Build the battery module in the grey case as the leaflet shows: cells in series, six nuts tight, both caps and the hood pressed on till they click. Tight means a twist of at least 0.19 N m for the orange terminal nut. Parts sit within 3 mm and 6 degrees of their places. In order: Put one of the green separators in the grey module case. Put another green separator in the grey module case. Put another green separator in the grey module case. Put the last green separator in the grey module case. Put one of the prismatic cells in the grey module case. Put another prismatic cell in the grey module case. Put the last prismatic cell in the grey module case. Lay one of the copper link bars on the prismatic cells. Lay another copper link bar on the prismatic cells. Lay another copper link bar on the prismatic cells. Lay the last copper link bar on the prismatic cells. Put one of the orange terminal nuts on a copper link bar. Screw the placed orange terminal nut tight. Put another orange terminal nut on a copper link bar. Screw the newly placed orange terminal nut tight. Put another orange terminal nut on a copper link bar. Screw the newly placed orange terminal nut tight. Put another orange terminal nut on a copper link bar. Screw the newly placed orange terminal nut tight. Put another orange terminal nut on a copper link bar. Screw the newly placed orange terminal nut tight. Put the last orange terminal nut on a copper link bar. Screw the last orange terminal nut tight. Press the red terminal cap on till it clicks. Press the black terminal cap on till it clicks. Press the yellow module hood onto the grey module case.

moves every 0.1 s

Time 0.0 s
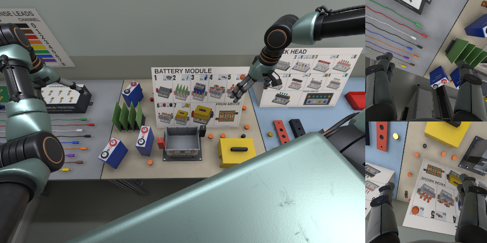C559 R567620354500600500408500462126t500425646i512574647m488574647e615524301 L387620346500600500592500538126t500575645i512426647m488426647e416587276

R500498498 L500499498
R500496498 L500496498
R500489498e498488501 L500490498e500489501
R500480497e499481501 L499481498e499480501
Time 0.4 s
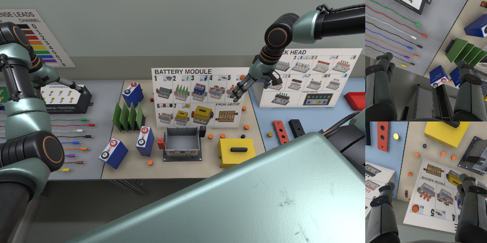C559 R567619354500600500408500462126t500425646i512574647m488574647e615525301 L387620346500600500592500538126t500575645i512426647m488426647e416587276

R501474497e499476500 L499475498e499475501
R501474497e499476500 L500474498e499475502
R500477497e498476501 L500477498e499477501
R500479497e497476502 L500480498e500478501
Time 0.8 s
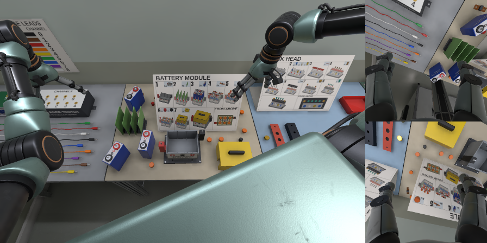C559 R566618354500600500408500462126t500425646i512574647m488574647e615525301 L387619346500600500592500538126t500575645i512426647m488426647e415587277

R500484498e495474505 L499485498e500479500
Re495481505
hold
hold
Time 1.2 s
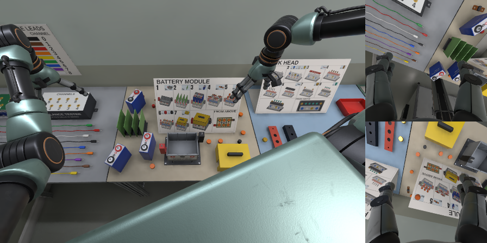C559 R567621354500600500408500462126t500425646i512574647m488574647e614524302 L387621346500600500592500538126t500575645i512426647m488426647e416587276

hold
hold
hold
R501499497
R501500496500502500500
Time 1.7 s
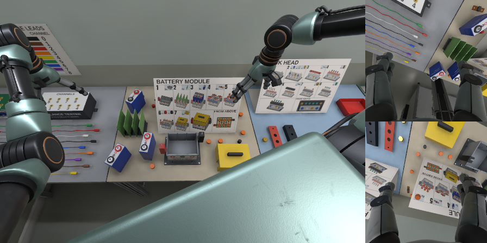C559 R567620353500600500408500462126t500425646i512574647m488574647e615524301 L387620346500600500592500538126t500575645i512426647m488426647e416587276

R502503495500503500500
R503506494501504500500
R503509493501506501500
R503512492501508501500
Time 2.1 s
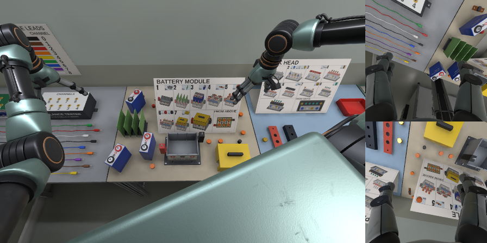C559 R568623352499600500405499468126t500425646i512574647m488574647e618531299 L387620346500600500592500538126t500575645i512426647m488426647e416587276

R503514491501509501500
R502515490502510501500
R500516491502511501500
R498518491503513501500e506529491
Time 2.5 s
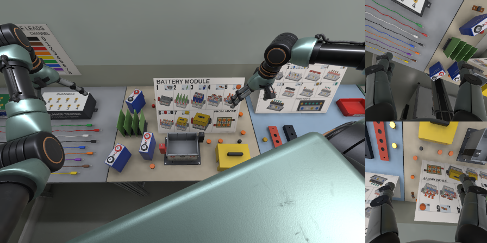C559 R568631350497600503402498482126t500425646i512574647m488574647e623546295 L387620346500600500592500538126t500575645i512426647m488426647e415587276

R497517491503514501500e505533490
R494517492503515502500e504544485
R493516492504515502500e501547485
R490515493504516502500e497548483
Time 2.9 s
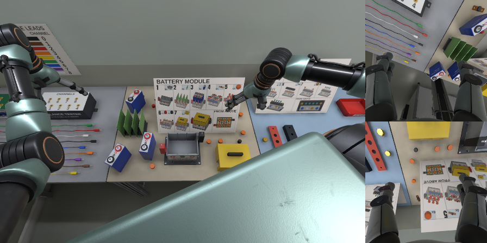C559 R565639348496600508400496503126t500425646i512574647m488574647e624561290 L387621346500600500592500538126t500575645i512426647m488426647e416587276

R489513494504516502500e493547483
R488512495504516503500
R487510495504515503500
R487509496504515503500
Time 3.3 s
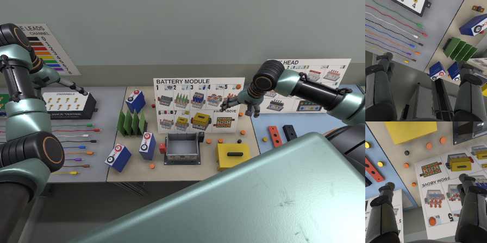C559 R560644346495599514404491525126t500425646i512574647m488574647e621579284 L387620346500600500592500538126t500575645i512426647m488426647e415587276

R488506497504514502500
R489504497503513502500
R491503497502510502500
R493502497502508502500
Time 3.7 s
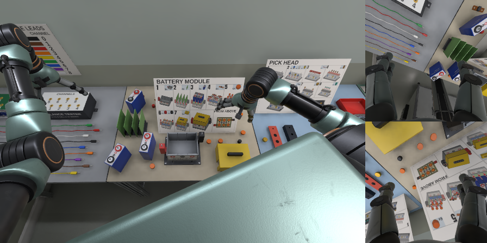C559 R556647346494598519410487542126t500425646i512574647m488574647e617591279 L387620346500600500592500538126t500575645i512426647m488426647e416587276

R495501498502506501500
R498500498501503501500
R499499498
hold
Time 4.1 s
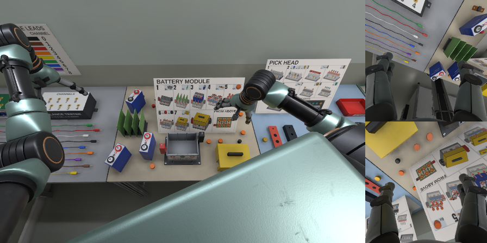C559 R555647346494598521413485547126t500425646i512574647m488574647e615593278 L387620346500600500592500538126t500575645i512426647m488426647e416587276

hold
hold
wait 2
R500497497
hold
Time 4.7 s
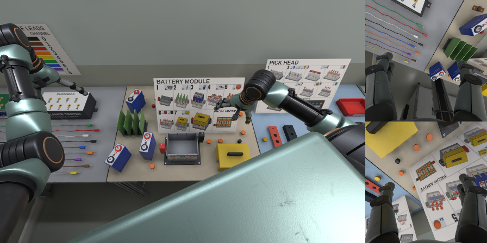C559 R554647346494598521413485547126t500425646i512574647m488574647e615593278 L387620346500600500592500538126t500575645i512426647m488426647e416587276

hold
hold
Rt500508500i500492500m500492500 L494498498504499502500
Rt500512500i500488500m500488500 L488496497508499505500
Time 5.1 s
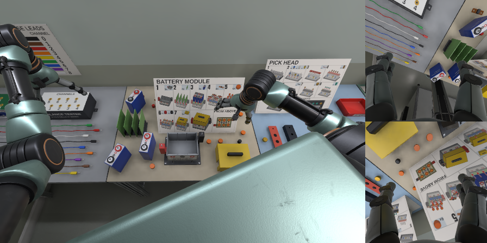C559 R554647345494598521413485547123t500429646i512569647m488569647e616593278 L385620346498600503592501539126t500575645i512426647m488426647e415588275

Rt500511500i500489500m500489500 L482496494512498507500
Rt500509499i500490499m500490499 L478495491515498509500
Rt500507500i500489500m500489500 L477495487517498512500
Rt500506500i500489500m500489500 L479495484518499513500
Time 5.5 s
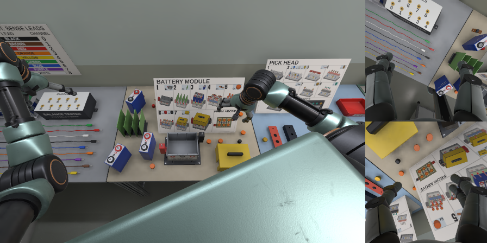C559 R554647345494598521413485547097t500441646i512555647m488555647e616593278 L377618344483595525591505542126t500575645i512426647m488426647e414599267

Rt500506500i500488500m500488500 L483495480518500514500
Rt500507500i500489500m500489500 L487495477518501515500
Rt500507500i500489500m500489500 L493495475518502515500
Rt500508500i500488500m500488500 L498495473518503514500
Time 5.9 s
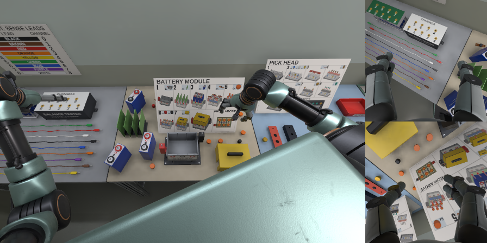C559 R554647346494598521413485547076t500449646i512542647m488542647e616593278 L371616335465580549590513542126t500575645i512426647m488426647e414613248

Rt500509500i500488500m500488500 L505495471518505514500
Rt500509500i500488500m500488500 L512496470518506514500
Rt500509500i500488500m500488500 L519496469517507514500
Rt500510500i500488500m500488500 L524496469517508513500
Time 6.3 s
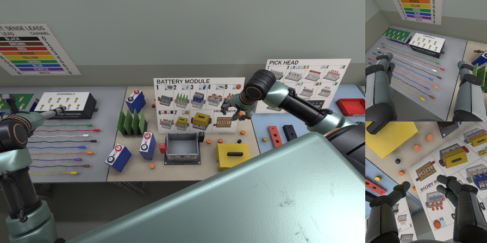C559 R554647346494598521413485547051t500460646i512528647m488528647e616593279 L377614324457557570590521538126t500575645i512426647m488426647e418624222

Rt500512500i500487500m500487500 L527496472515509511500
Rt500512500i500489500m500489500 L527497475513508509500
Rt500513500i500494500m500494500 L521497481510506506500
Rt500513500i500496500m500496500 L516498487507505504500
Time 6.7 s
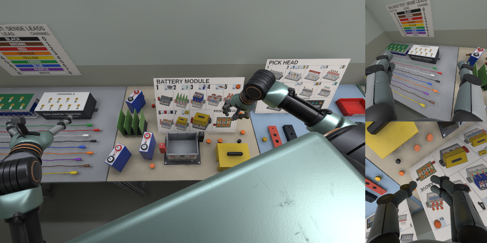C559 R554647346494598521413484547025t500474646i512516647m488516647e615593279 L387612315459539583591525533126t500575645i512426647m488426647e424625199

Rt500507499i500498499m500498499 L509499493504503502500
Rt500508497i500492497m500492497
Rt500504500i500499500m500499500
Rt500507498i500496499m500496499
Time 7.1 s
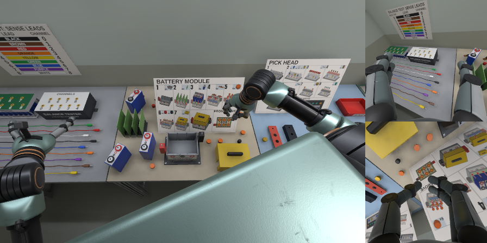C559 R554647346494598521413485547012t500483645i512512646m488512646e615593279 L388612314460537584591525532126t500575645i512426647m488426647e425625194

Rt500513495i500492497m500492497
Rt500501501i500502501m500502501
L500499497
L499499497
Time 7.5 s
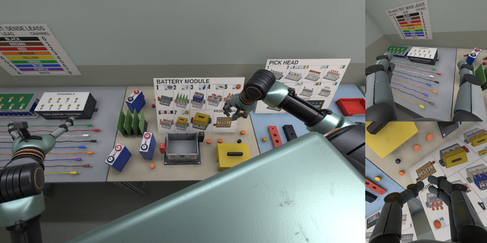C559 R554647346494598521413485547009t500486645i512513646m488513646e615593279 L388612314460537584591525532126t500575645i512426647m488426647e425625194

Rt500497501
hold
hold
B500502499
B501507498
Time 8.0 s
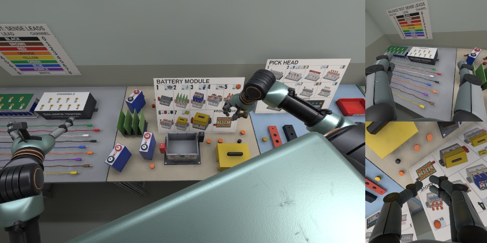C559 R554647346494598521413485547013t500485645i512514647m488514647e615593279 L388612314460537584591525532126t500575645i512426647m488426647e424624193

B502514495
B503522492
B503530489
B504537486
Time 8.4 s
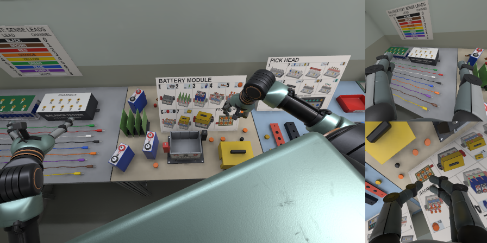C559 R553647346494598521413484547013t500484645i512514647m488514647e613594278 L388612313460537584591526532126t500575645i512426647m488426647e422624193

B506544483
B507550481
B507555480
B508559478
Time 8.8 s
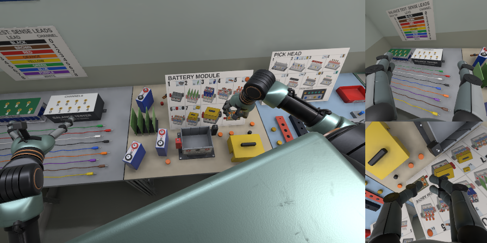C559 R554647346494598521413484547013t500484645i512514647m488514647e614593279 L388612314460537584591525532126t500575645i512426647m488426647e423624193

B509563476
B509569474
B509570474
B510572473
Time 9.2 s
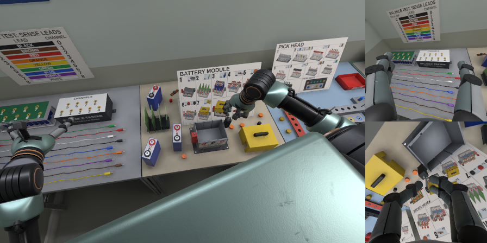C559 R554647346494598521413484547013t500484645i512514647m488514647e615593279 L388612314460537584591525532126t500575645i512426647m488426647e424624194

B510573473
B510576472
B510574472
B511573472
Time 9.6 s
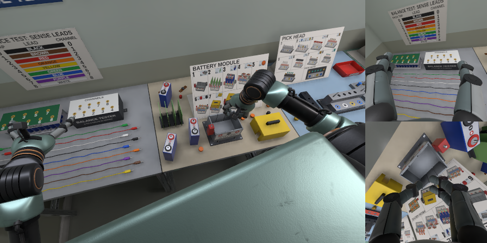C559 R554647346494598521413484547013t500484645i512514647m488514647e615593279 L388612314460537584591525532126t500575645i512426647m488426647e424624194

B510571473
B509568475
B508563477
B508558478
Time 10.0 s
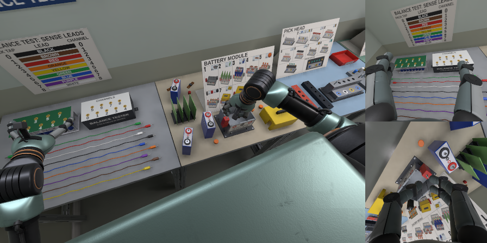C559 R555647346494598521413485547013t500484645i512514647m488514647e617593279 L389612314460537584591525532126t500575645i512426647m488426647e426624194

B508555479
B507549482
B505543484
L501499499 B504536486
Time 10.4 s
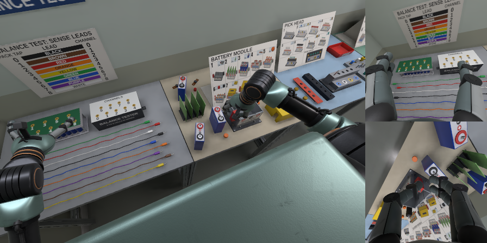C559 R555647346494598521413485547013t500484645i512514647m488514647e616593279 L388612314460537584591525532126t500575645i512426647m488426647e425624194

B503529489
B503521492
B502513495
hold
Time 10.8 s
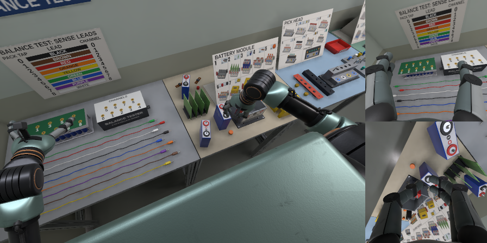C559 R555647346494598521413485547013t500484645i512514647m488514647e616593279 L389612314461537584591525532126t500575645i512426647m488426647e425624194

hold
hold
hold
hold
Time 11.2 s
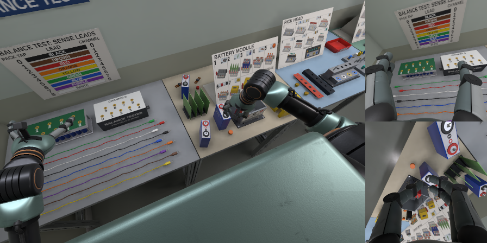C559 R554647346494598521413484547013t500484645i512514647m488514647e615593278 L388612313460537584591525532126t500575645i512426647m488426647e424624193

hold
hold
hold
hold
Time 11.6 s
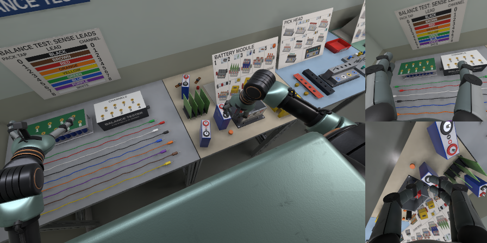C559 R554647346494598521413485547013t500484645i512514647m488514647e615593279 L388612314460537584591525532126t500575645i512426647m488426647e425624194

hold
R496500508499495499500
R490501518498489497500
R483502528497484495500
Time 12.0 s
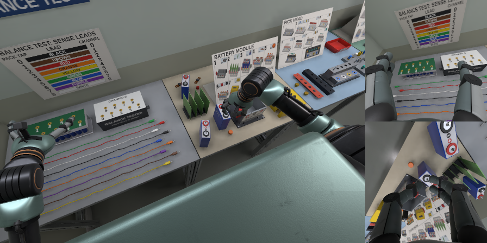C559 R552647350494598519410486540013t500484645i512514647m488514647e608601280 L388612314460537584591525532126t500575645i512426647m488426647e424624194

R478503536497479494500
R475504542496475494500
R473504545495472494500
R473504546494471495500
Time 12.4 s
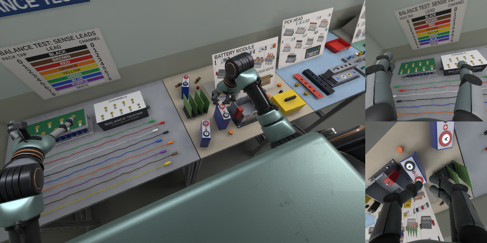C559 R543649366496599511400495508013t500484645i512514647m488514647e579616292 L388612314460537584591525532126t500575645i512426647m488426647e425624194

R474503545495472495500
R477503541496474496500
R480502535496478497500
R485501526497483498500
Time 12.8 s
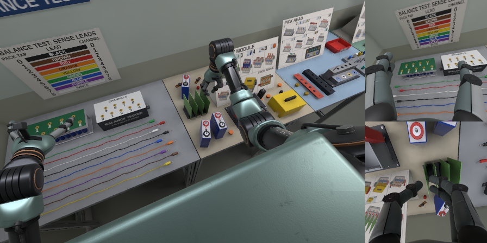C559 R533651384499600501404499471013t500484645i512514647m488514647e557610308 L389612313460537584591525532126t500575645i512426647m488426647e425624193

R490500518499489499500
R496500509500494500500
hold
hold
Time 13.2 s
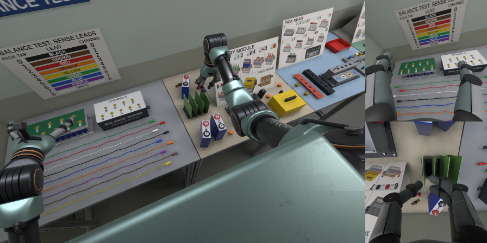C559 R531652389500600499408499461013t500484645i512514647m488514647e552605313 L389612313460537584591525532126t500575645i512426647m488426647e425624193

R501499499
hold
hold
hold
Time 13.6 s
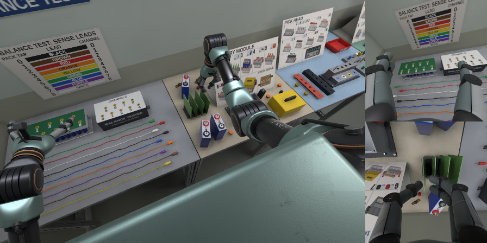C559 R531652389500600500408499461013t500484645i512514647m488514647e552605313 L389612313460537584591525532126t500575645i512426647m488426647e425624193

R501502501
R502505502
R503510503500501499500
R503514503
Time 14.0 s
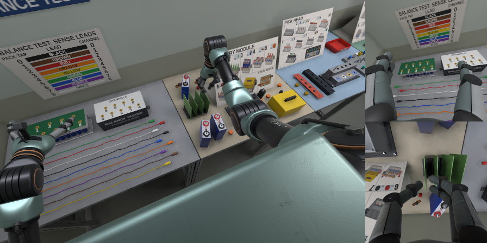C559 R531655390500600500408500462013t500484645i512514647m488514647e551605314 L389612313460537584591525532126t500575645i512426647m488426647e425624193

R502518503
R501521501
R501522500
R501521499t500504500i500495500m500495500
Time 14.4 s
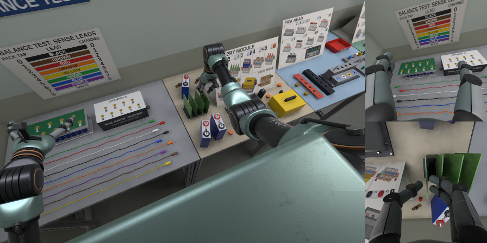C559 R532664391500600499408500462013t500485645i512514647m488514647e550605314 L389612313460537584591525532126t500575645i512426647m488426647e425624193

R500515499t500505500
R500511498t500505500i500494500m500494500
Rt500505500i500494500m500494500
Rt500505500i500494500m500494500
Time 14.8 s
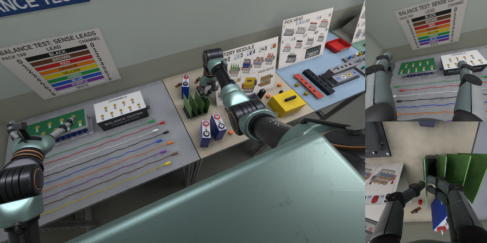C559 R532668391500600500408500462000t500490646i512508647m488508647e550605314 L389612313460537584591525532126t500575645i512426647m488426647e425624193

R500499499t500505500
Rt500511494i500491495m500491495
Rt500522486i500482489m500482489
Rt500530478i500475484m500475484
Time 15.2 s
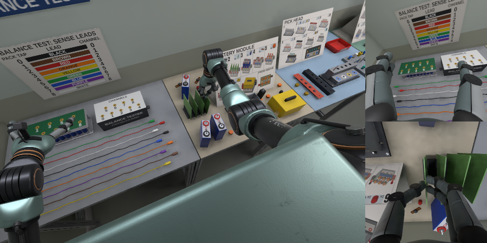C559 R532668391500600500408500462000t500492645i512506646m488506646e550605314 L389612313460537584591525532126t500575645i512426647m488426647e425624193

Rt500529480i500476486m500476486
hold
hold
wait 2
R502499499
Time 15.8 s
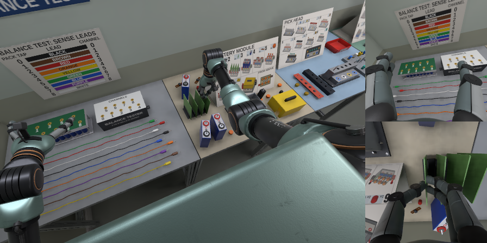C559 R532668391500600500408500462000t500493644i512506646m488505646e550605314 L389612313460537584591525532126t500575645i512426647m488426647e425624193

hold
hold
hold
R501492499
R501484499
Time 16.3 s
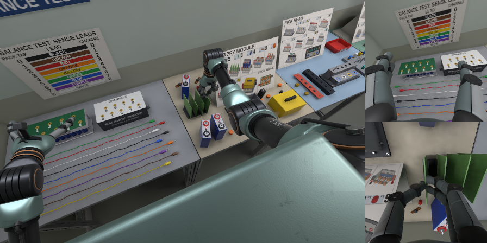C559 R532668391500600500408500462000t500493644i512506646m488505646e550605314 L389612313460537584591525532126t500575645i512426647m488426647e425624193

R500476499
R500471499
R500464499
R500460499
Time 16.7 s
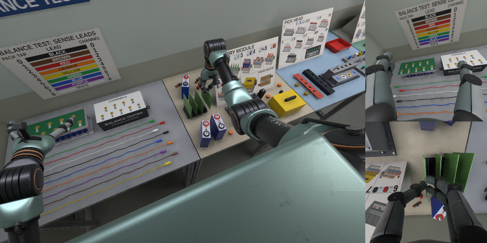C559 R532656391500600500408500462000t500493644i512506646m488506646e551604314 L389612313460537584591525532126t500575645i512426647m488426647e425624193

R501455499501500501500
R501449499504500502500
R501445498510500503500
R503445497517500503500
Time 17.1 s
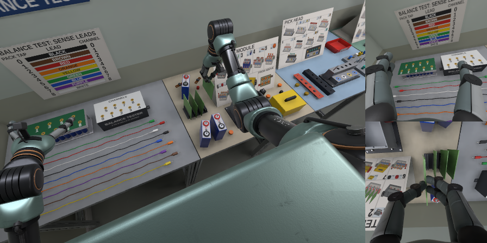C559 R532635391498600508408501462000t500493644i512506646m488506646e555604315 L389612313460537584591525532126t500575645i512426647m488426647e425624193

R514452495517500503500
R526460494513500502500
R542480495503500501500
R552502496494500500500
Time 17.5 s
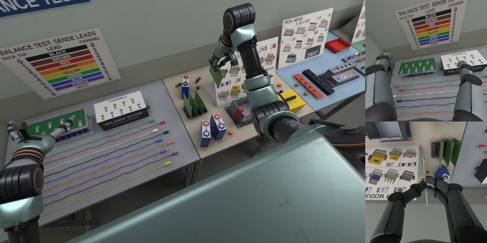C559 R542620390495597525408505462000t500493644i512506646m488506646e570604312 L389612313460537584591525532126t500575645i512426647m488426647e425624193

R558513497488500500500
R558514496486500501500
R558514495488500501500
R557513494492500502500
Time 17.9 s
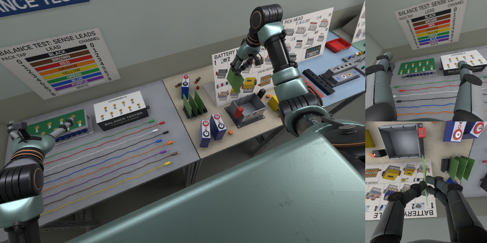C559 R565626388494600508408498462000t500493644i512506646m488506646e586596311 L388612313460537584591525532126t500575645i512426647m488426647e424624193

R558513493496500502500
R558513493500500502500
R558514493501500502500
R556514494502500502500
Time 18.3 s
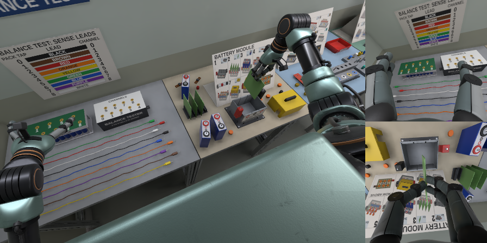C559 R590632386491599505408494462000t500493644i512506646m488506646e602588305 L388612313460537584591525532126t500575645i512426647m488426647e424624193

R548516495
R539519495501500501500
R523519496501500501500
R512517497
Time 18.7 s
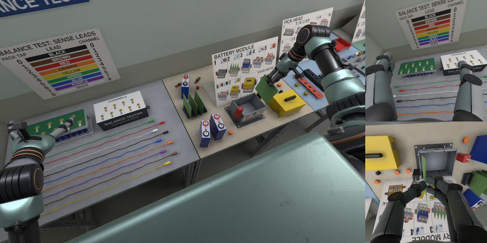C559 R606640385489599506408492462000t500493644i512506646m488506646e608584301 L388612313460537584591525532126t500575645i512426647m488426647e424624193

R504510498
hold
R499499498
hold
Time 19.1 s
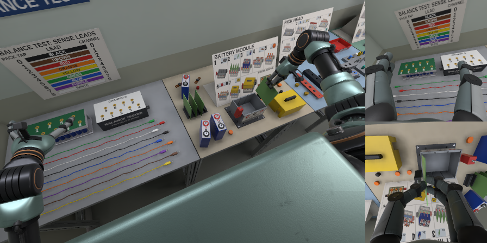C559 R607643385489599507408492462000t500493644i512506646m488506646e608585301 L388612313460537584591525532126t500575645i512426647m488426647e424624193

hold
hold
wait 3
R499501499500500502500
R500503499501499503500
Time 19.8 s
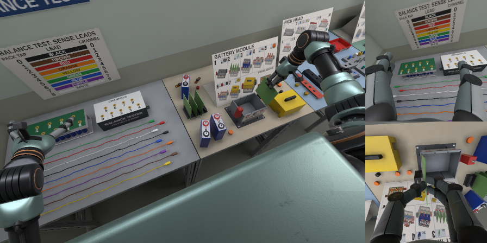C559 R607644385488599507408491462000t500493644i512506646m488506646e608585301 L388612313460537584591525532126t500575645i512426647m488426647e424624193

R500505499
R501506498
R501504499
R503501500
